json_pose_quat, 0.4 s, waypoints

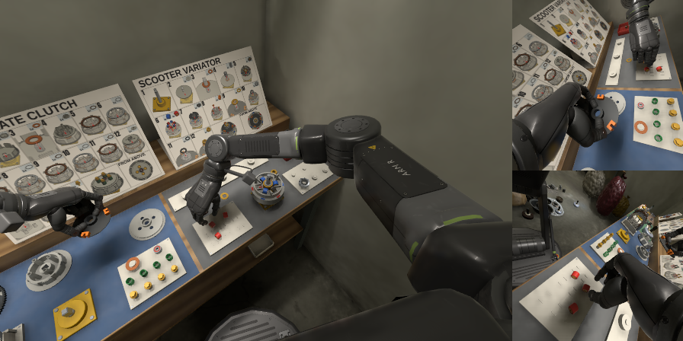R 415 29 64, 0 0 -100, -59 80 0, 11, tips 15 28 125, 15 65 126, 7 43 74, -10 40 66, -21 39 59. L 423 300 157, -13 -18 -98, -82 57 0, 11, tips 17 -28 107, 18 -64 108, 6 -46 62, -10 -43 56, -22 -42 51. Base. Head -15 50. Camera 68 -17 665, 62 -17 -77, -26 -97 0
{"right": {"position": [0.415, 0.029, 0.064], "rotation": [0.001, 0.313, -0.950, 0.002], "gripper": 0.011, "thumb": [0.015, 0.028, 0.125], "index": [0.015, 0.065, 0.126], "middle": [0.007, 0.043, 0.074], "ring": [-0.010, 0.040, 0.066], "little": [-0.021, 0.039, 0.059]}, "left": {"position": [0.423, 0.300, 0.157], "rotation": [0.100, 0.458, -0.882, 0.050], "gripper": 0.011, "thumb": [0.017, -0.028, 0.107], "index": [0.018, -0.064, 0.108], "middle": [0.006, -0.046, 0.062], "ring": [-0.010, -0.043, 0.056], "little": [-0.022, -0.042, 0.051]}, "base": [0.000, 0.000, 0.000], "head": [-0.262, 0.872]}

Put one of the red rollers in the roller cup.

{"right": {"position": [0.415, 0.030, 0.029], "rotation": [0.001, 0.316, -0.949, 0.002], "middle": [0.006, 0.044, 0.074], "ring": [-0.010, 0.040, 0.065], "little": [-0.021, 0.040, 0.058]}, "left": {"gripper": 0.000, "thumb": [0.017, -0.038, 0.102], "index": [0.020, -0.054, 0.103], "ring": [-0.011, -0.042, 0.056], "little": [-0.021, -0.041, 0.051]}, "head": [-0.262, 0.871]}
